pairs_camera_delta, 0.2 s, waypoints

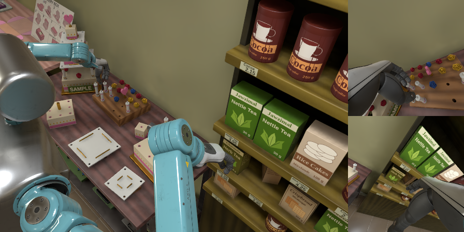R 75 146 740, -3 73 68, 90 -28 34, 96, tips 15 -12 123, 21 106 124, 4 106 125. L -331 -170 1382, -3 73 68, -31 64 -70, 27, tips 16 -26 124, 24 -68 126, 6 -68 125. Base. Camera 1007, 3 -73 -68

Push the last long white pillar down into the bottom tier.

R: position x=+0 y=+0 z=+0 | L: position x=-38 y=-15 z=+27 rotation rx=+0.0 ry=-6.5 rz=-5.5 grip=+1 thumb thumb_x=+0 thumb_y=+0 thumb_z=+0 index index_x=+0 index_y=+0 index_z=+0 middle middle_x=+0 middle_y=+0 middle_z=+0 | base forward=+0 left=+0 turn_left=+0.0
